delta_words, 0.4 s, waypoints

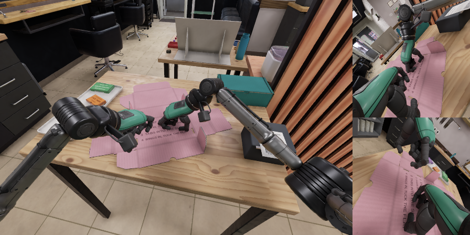R 1 438 384, -1 100 1, -99 -1 13, 17, tips 15 24 104, 17 68 105, 7 44 73, -9 41 64, -22 39 58. L -100 380 296, 5 100 8, -52 10 -85, 29, tips 16 -16 107, 16 -77 108, 6 -44 74, -9 -40 66, -21 -39 59. Base. Head -6 34. Camera 434, 1 69 72, 100 -2 0

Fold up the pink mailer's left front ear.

R down 13 near 1 tipaway 0 open 3t502499502i499503503m500500499r500500500l500500499 L left 16 up 21 near 2 tipaway 0 close 1t500500500i500499500m500500500l500500500 B500500500 E502500
